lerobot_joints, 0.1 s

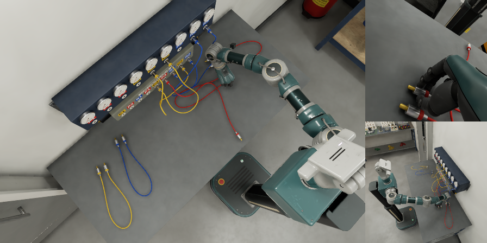R joints 78 21 -114 36 -63 102 23, 547 -237 14, -5 -10 -99, -99 15 3, 10, tips 15 29 123, 25 53 125, 6 54 124, -10 40 63, -21 40 57. Torso joints 768. Base. Camera 331 306 1322, 16 -15 -97, -69 -72 0
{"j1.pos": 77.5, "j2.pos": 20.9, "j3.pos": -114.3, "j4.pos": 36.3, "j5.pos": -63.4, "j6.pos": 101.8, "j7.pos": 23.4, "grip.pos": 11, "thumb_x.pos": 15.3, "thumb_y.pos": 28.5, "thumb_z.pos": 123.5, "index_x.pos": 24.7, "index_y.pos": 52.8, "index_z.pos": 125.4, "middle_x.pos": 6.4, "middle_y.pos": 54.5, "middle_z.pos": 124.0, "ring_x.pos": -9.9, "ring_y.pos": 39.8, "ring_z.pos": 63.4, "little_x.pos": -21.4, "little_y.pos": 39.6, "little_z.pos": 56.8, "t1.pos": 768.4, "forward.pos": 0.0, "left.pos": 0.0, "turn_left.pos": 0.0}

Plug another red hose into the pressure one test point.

{"j1.pos": 78.5, "j2.pos": 22.5, "j3.pos": -114.2, "j4.pos": 39.6, "j5.pos": -63.2, "j6.pos": 102.2, "j7.pos": 24.9, "grip.pos": 0, "thumb_x.pos": 18.4, "thumb_y.pos": 55.6, "thumb_z.pos": 113.8, "index_x.pos": 20.6, "index_y.pos": 38.8, "index_z.pos": 119.3, "middle_x.pos": 5.5, "middle_y.pos": 44.0, "middle_z.pos": 118.5, "ring_x.pos": -10.0, "ring_y.pos": 40.1, "ring_z.pos": 61.3, "little_x.pos": -20.4, "little_y.pos": 40.6, "little_z.pos": 54.9, "t1.pos": 767.9, "forward.pos": 0.0, "left.pos": 0.1, "turn_left.pos": 0.0}
